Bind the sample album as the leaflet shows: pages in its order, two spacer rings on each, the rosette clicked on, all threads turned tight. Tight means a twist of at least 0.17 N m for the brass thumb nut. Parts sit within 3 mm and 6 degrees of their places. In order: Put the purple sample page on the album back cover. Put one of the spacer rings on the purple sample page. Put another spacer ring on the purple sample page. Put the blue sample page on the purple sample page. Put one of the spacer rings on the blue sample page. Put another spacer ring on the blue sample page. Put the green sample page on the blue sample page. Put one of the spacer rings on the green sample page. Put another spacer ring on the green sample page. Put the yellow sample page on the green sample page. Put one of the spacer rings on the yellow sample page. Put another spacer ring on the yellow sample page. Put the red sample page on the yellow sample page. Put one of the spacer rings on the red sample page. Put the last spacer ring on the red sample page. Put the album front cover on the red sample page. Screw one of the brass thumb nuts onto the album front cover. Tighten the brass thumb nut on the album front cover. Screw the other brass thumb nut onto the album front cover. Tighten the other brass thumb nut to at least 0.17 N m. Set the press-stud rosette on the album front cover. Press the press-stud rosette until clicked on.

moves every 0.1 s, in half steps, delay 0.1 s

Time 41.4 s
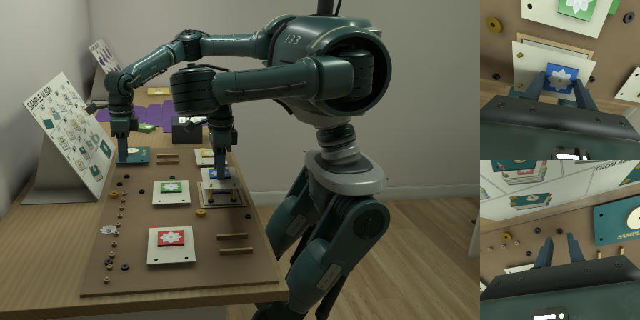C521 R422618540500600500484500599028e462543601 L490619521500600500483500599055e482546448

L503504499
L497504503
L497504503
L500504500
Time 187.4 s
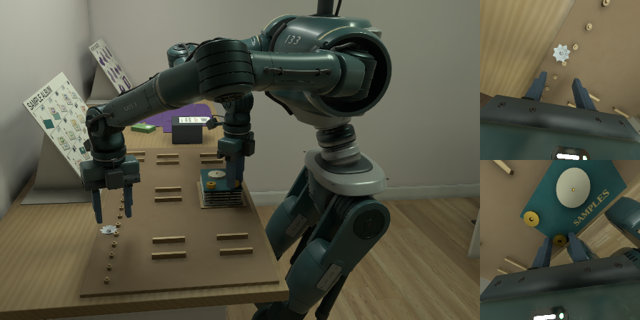C521 R503618505500600500534500594033e461550567 L438617454500600500587500548051e496531420

R501500498500386500500
R500500500500386500500
R500500500500386500500
R500500500499386502500
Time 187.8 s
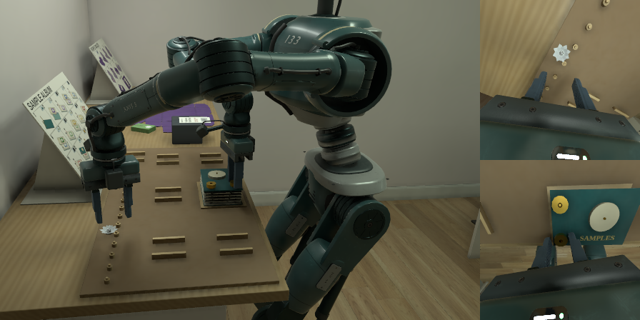C521 R503618505500600500453500589033e461545566 L438617454500600500587500548051e496531420

R500500500500386500500
R500498500500386500500
R500500500500388500500
R500500500499398502500
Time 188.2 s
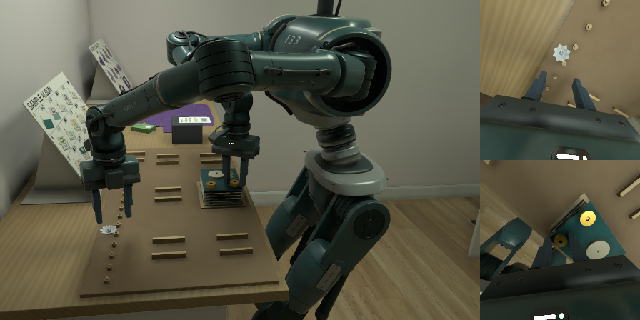C521 R503618505500600500403501525033e461541564 L438617454500600500587500548051e496531420

R500500500499414502482
R500500500500448500500
hold
R500500500500498500500
